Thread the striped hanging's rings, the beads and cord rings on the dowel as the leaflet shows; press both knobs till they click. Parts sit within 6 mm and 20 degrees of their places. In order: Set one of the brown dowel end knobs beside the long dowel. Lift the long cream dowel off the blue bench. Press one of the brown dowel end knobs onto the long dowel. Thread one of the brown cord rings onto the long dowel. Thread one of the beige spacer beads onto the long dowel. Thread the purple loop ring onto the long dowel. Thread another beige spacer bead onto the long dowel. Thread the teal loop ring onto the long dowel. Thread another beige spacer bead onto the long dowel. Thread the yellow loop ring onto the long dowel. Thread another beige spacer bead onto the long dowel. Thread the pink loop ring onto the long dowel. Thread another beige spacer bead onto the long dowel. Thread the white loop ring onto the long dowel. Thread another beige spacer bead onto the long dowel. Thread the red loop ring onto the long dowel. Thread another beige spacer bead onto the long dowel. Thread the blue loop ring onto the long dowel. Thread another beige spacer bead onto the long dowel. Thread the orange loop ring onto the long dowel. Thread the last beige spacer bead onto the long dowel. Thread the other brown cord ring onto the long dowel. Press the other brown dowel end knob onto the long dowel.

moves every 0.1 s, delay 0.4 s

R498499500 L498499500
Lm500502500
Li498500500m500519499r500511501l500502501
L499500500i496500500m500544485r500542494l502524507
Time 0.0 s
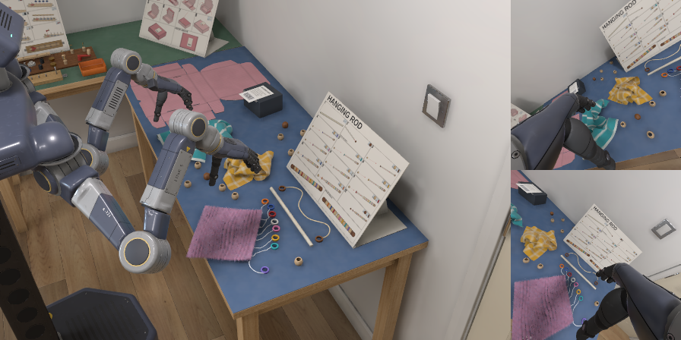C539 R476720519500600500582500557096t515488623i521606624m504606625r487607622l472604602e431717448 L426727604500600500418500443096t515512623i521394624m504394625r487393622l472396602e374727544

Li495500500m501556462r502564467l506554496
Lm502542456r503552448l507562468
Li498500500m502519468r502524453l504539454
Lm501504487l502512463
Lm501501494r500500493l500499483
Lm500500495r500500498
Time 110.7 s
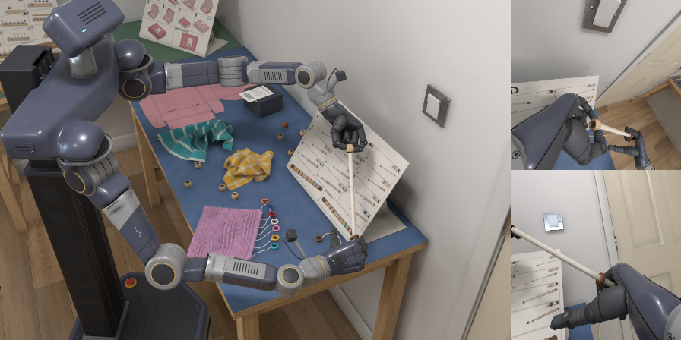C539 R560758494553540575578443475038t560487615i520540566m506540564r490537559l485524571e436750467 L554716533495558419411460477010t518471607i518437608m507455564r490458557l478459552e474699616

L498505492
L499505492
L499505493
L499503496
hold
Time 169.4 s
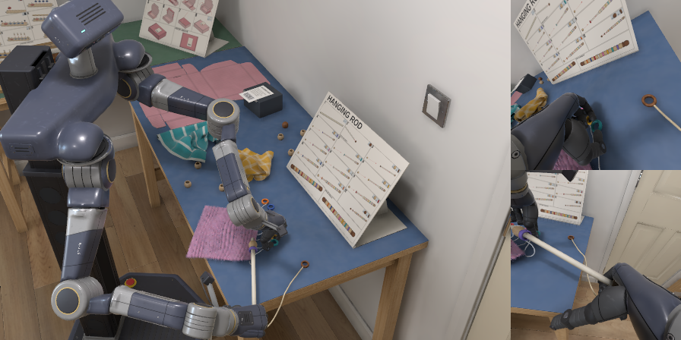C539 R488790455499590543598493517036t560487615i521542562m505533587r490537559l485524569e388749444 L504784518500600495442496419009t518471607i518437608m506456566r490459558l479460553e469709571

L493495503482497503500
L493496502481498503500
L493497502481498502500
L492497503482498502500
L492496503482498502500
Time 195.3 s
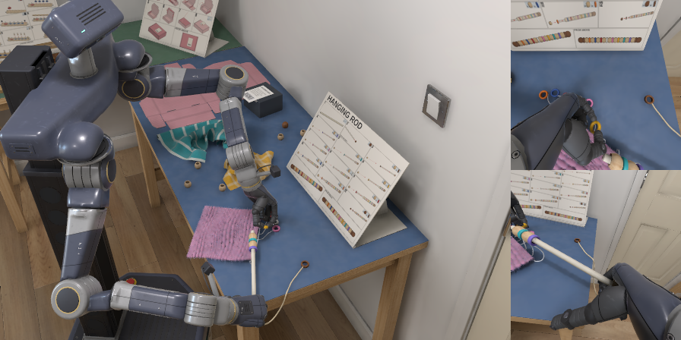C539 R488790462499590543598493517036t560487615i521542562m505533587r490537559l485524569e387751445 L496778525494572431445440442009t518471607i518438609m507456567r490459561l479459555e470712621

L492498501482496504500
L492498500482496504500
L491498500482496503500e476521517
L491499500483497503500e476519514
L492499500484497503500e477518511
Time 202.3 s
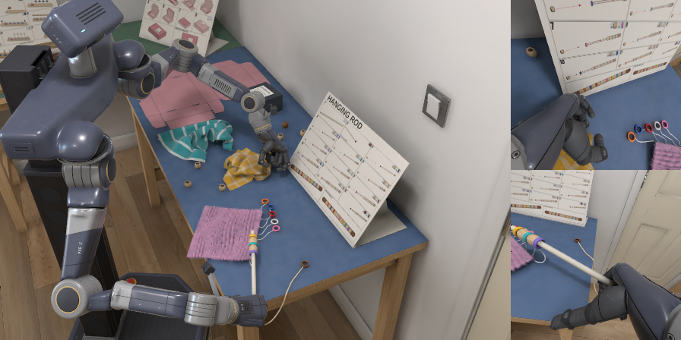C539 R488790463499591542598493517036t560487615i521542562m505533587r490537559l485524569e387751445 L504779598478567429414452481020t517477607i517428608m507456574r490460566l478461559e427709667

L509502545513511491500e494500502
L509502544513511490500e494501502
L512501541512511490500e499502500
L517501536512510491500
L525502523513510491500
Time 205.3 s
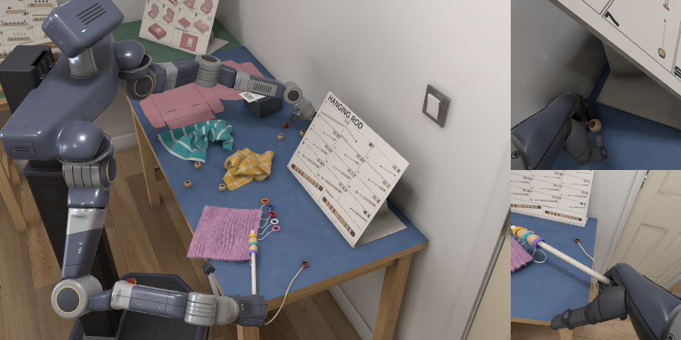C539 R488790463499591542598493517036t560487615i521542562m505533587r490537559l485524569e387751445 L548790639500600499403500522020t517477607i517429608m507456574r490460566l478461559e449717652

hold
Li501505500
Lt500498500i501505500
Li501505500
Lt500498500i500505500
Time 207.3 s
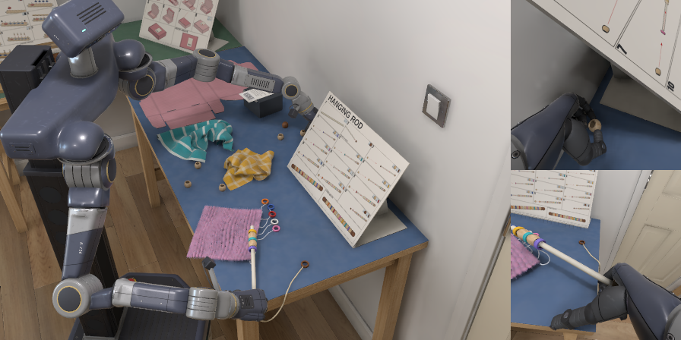C539 R488790468498590543598493518036t560487615i521542562m505533587r490537559l485524569e386752447 L544783639498600497402499519009t518470606i518437608m507456565r491459558l479460553e445711656

L456489503489491509500
L461491495489491509500
L470494482489491510500
L479497470489490510500e496495502
L485499462488490510500e505496499
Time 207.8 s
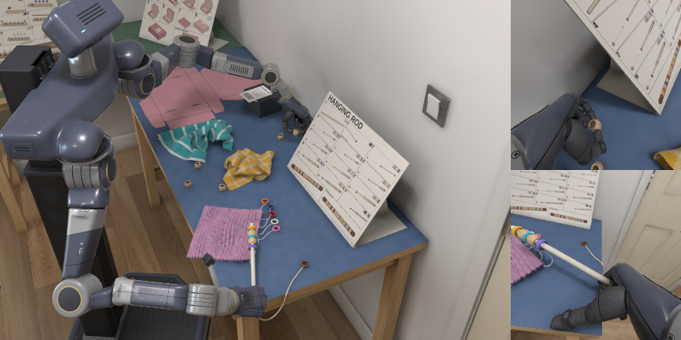C539 R488790470499590543598493518036t560487615i521542562m505533587r490537559l485524569e386753448 L521776642486597478401487505009t518470606i518437608m507455564r490459558l479460552e427705668

L488500458488490510500e507497498
R499500500 L489500456489490510500
L489500456489490510500
L489501457488489510500
L489501456488489510500e509504496
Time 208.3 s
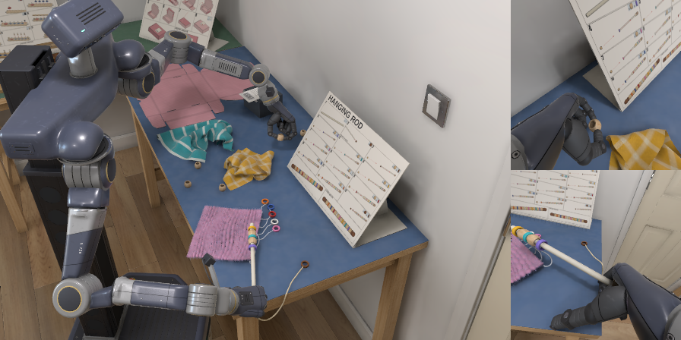C539 R488790469499590543598493518036t560487615i521542562m505533587r490537559l485524569e387753447 L510774625476586455405469491009t518470606i518437608m507455564r490459558l479460552e424703669

L488501456488490509500e511502495
L488500456489490509500
L488501457489490510500
L488501456489490510500
L488501456488489509500e511508493
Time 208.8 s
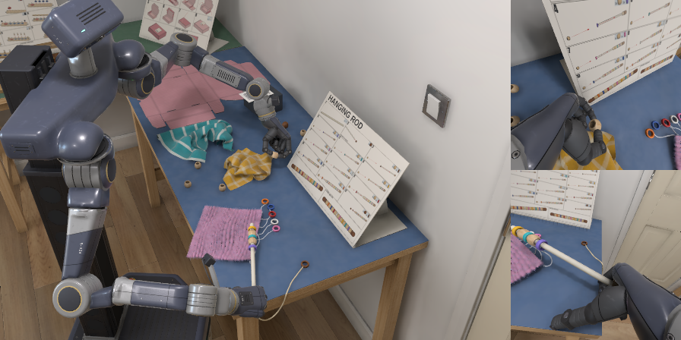C539 R488790470499590543598493518036t560487615i521542562m505533587r490537559l485524569e387753448 L504774600474569433415450482009t518470606i518437608m507455564r490459558l479460552e429705667

L488501456488489509500e513506492
L488501457489489509500
L487501456489490510500
L487500456488490510500
L487501456489489509500t499499499i501506497r500499499l500499500e517509486
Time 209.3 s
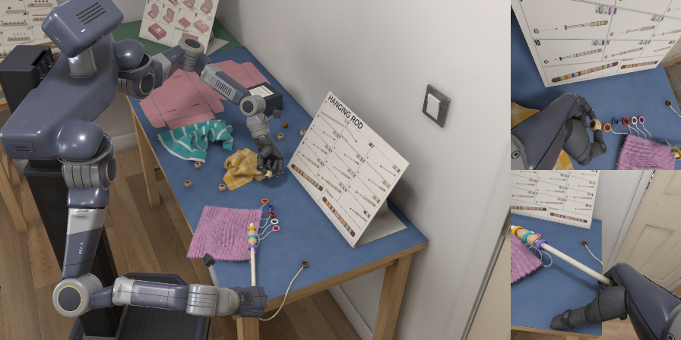C539 R488790470499590543598493518036t560487615i521542562m505533587r490537559l485524569e387753448 L499774575478548415430432480009t518470606i518437608m507455564r490459558l479460552e435708664

L487501456489489509500e520507483
L487501456488490510500e520510481
L488501457489490509500e517515480
L488501460490490509500e510523480
L490500469492492507500t500497498i501505498e502526484
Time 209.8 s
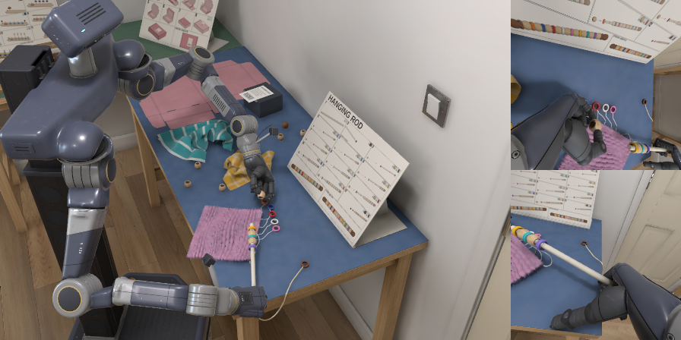C539 R488790469499590543598493518036t560487615i521542562m505533587r490537559l485524569e387753448 L493774550490525404447417484009t518471606i518437608m507455564r490458557l478459552e444714657

L494500479494494505500e498524489
L496500489e497516493
Le499506497
L499499500500499500500
hold
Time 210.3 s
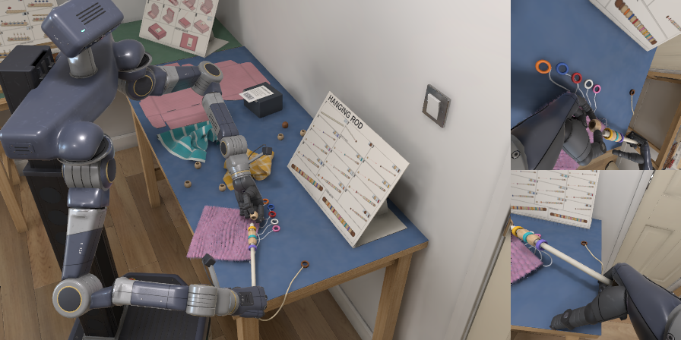C539 R488790469499590543598493518036t560487615i521542562m505533587r490537559l485524569e386753448 L489774530502508400461408492009t518470606i518437608m507455564r490458557l478459552e448725648

hold
L499500501
hold
L497499502500502500500
L496497502
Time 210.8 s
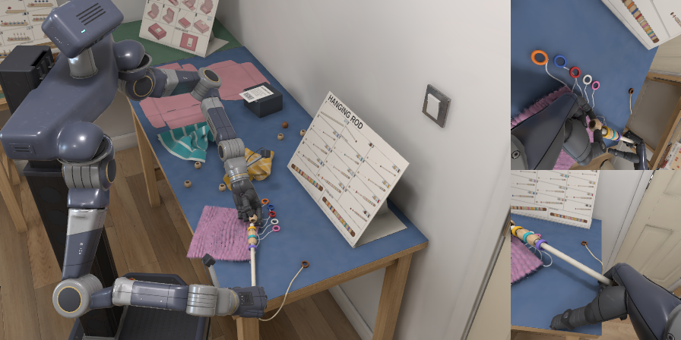C539 R488790469499590543598493518036t560487615i521542562m505533587r490537559l485524569e387753448 L489774529504507400462408492009t518470606i518437608m507455564r490458557l478459552e447728647

L497498497501502500500
L498499492
L499500490500500500500
L499501490e504505492
L499500490
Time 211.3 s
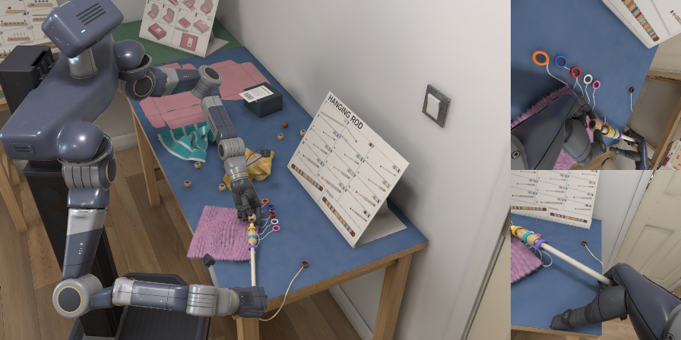C539 R488790469499590543598493518036t560487615i521542562m505533587r490537559l485524569e387753448 L488773529501508400462408492009t518470606i518437608m507455564r490458557l478459552e448726647

L499500490
L499500490
L499500490
L500500490
L499500491
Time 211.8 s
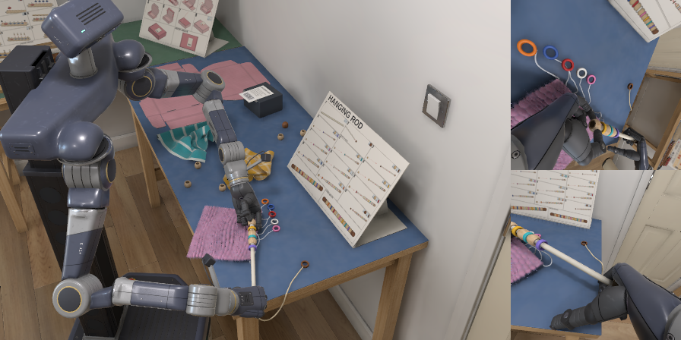C539 R488790469499590543598493518036t560487615i521542562m505533587r490537559l485524569e387753448 L488774523501508400462408492009t518470606i518437608m507455564r490458557l478459552e450729643

L499500495
hold
hold
hold
hold
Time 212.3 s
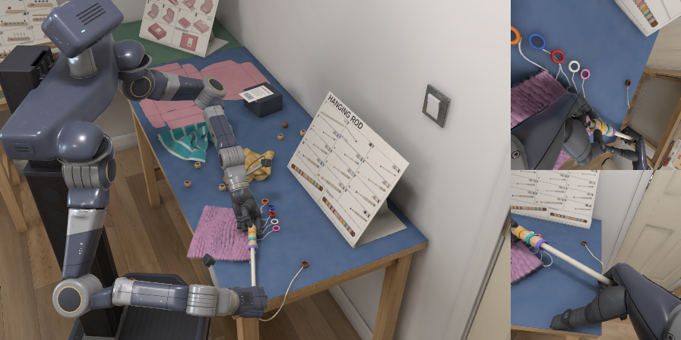C539 R488790469499590543598493518036t560487615i521542562m505533587r490537559l485524569e387753448 L488774518501508400462408492009t518470606i518437608m507455564r490458557l478459552e451732639

hold
Lt500498499
Lt500499500i500502499
Lt500501500i500499500
Lt500502500i500498500
Lt500504501i500497500
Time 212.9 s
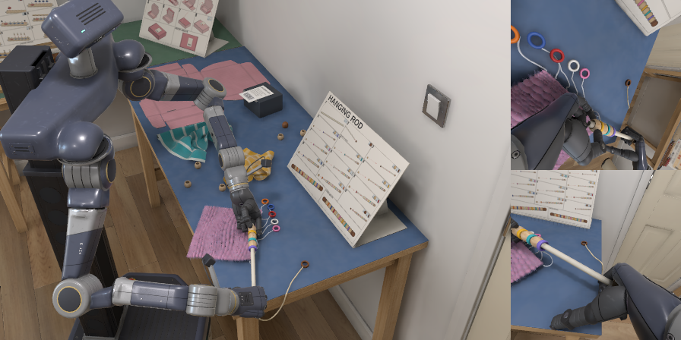C539 R488790469499590543598493518036t560487615i521542562m505533587r490537559l485524569e387753448 L488774518501508400462408492009t518470606i518437608m507455564r490458557l478459552e451732639

Lt499504500i499497500
Lt499506500i499494500m500501503r500500502l500501502
Lt499503499m500500506l500501504
Lm500500506r500502506
Li500499499m500500506l500500503
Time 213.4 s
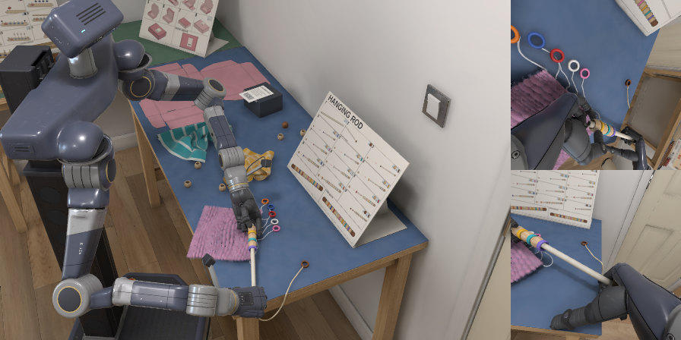C539 R488790469499590543598493518036t560487615i521542562m505533587r490537559l485524569e387753448 L488774518501508400462408492013t518473607i518434608m507455564r490458557l478459552e451732639

Lm500501505r500500504
L499499503r500500502l500500502
L499499507r500500502
L499498513l501500501
L499497518501500500500r500500502e499486514
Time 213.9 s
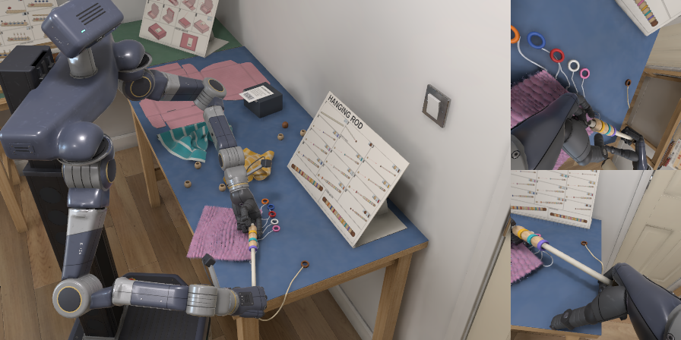C539 R488790469499590543598493518036t560487615i521542562m505533587r490537559l485524569e387753448 L488774518501508400462408492020t517477606i517429608m507456571r490460563l478460557e451732639

L500497519504501499500l501501501e502482512
L500496516507501499500e504483508
R499499500500501500500 L501495510511502499500
L502494504515502498500
R499499501 L502493501517502497500
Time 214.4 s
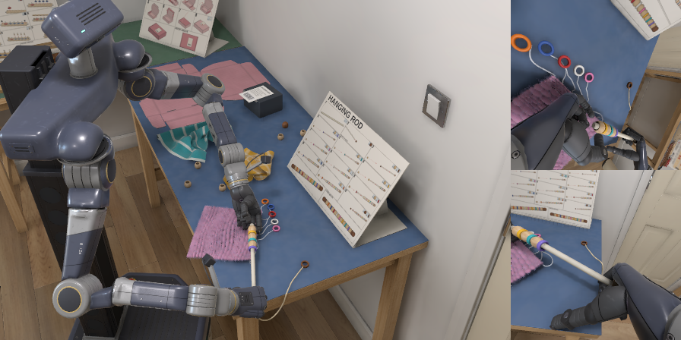C539 R488790469499590543598493518036t560487615i521542562m505533587r490537559l485524569e386753448 L488774525501510400462408491019t517477606i517429607m507457574r490460566l478460558e450727644

L502493500518502498500e524475482
L502494500518503498500e525472478
L503494500518503497500e523473476
L503493500518502497500e521473474
L502493500518502498500e519474472
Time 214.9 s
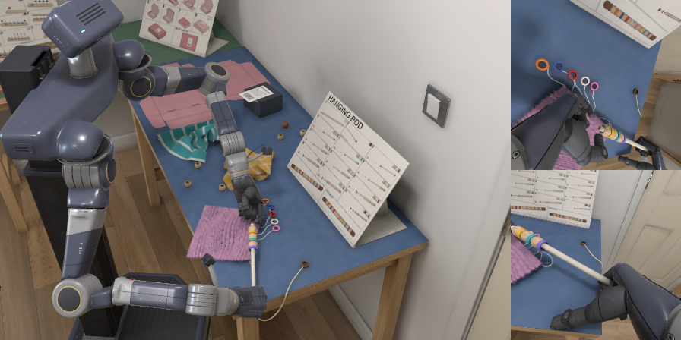C539 R488790469499590543598493517036t560487615i521542562m505533587r490537559l485524569e386753448 L489772529499534406458414469019t517477606i517429607m507457574r490460566l479461559e459716640

L502494500518502498500e517474469
L502494500518502498500
L502495500518502497500
L502496499518503497500
L505499500518503498500
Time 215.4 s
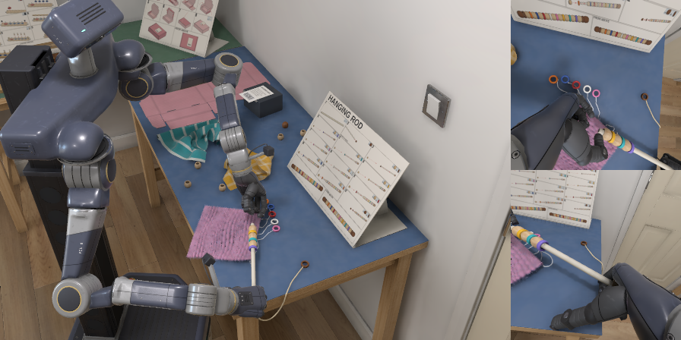C539 R488790470499590543598493517036t560487615i521542562m505533587r490537559l485524569e386753448 L491770529496564423454431444019t517477606i517429607m507457574r490460566l479461559e470702626

L508503502518502498500
L510508504518502498500e504493466
L513512505518502497500e502497465
L515515505518503497500e501502465
L515517505518503498500e499505465
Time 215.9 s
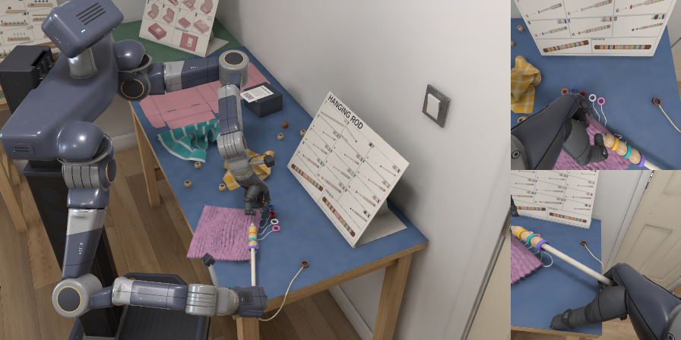C539 R488790469499590543598493517036t560487615i521542562m505533587r490537559l485524569e386753448 L493769530496586450449455427019t517477606i517429607m507457574r490460566l479461559e475694608

L515516506517502498500
L513515506516502497500
L510511504513502497500
L507507503509501498500
L503504503505500499500
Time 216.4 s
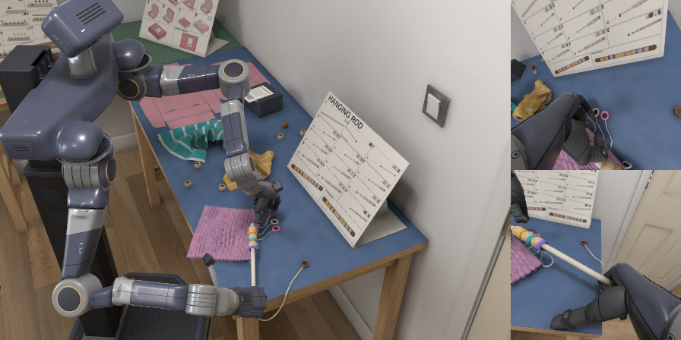C539 R488790469499590543598493517036t560487615i521542562m505533587r490537559l485524569e386753448 L501777533498598482444484419019t517477606i517429607m507457574r490460566l479461559e476694590

L501501502
hold
hold
hold
hold
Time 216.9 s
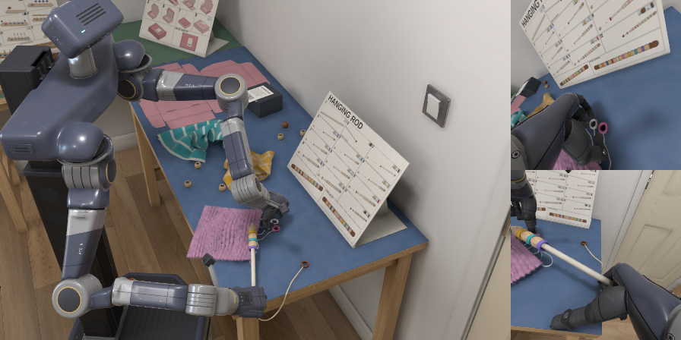C539 R488790469499590543598493517036t560487615i521542562m505533587r490537559l485524569e386753448 L506782536500600500442500419019t517477606i517429607m507457574r490460566l479461559e474698582

L499501501
L499509501
L500516502
L500516502
L499513502e498505497
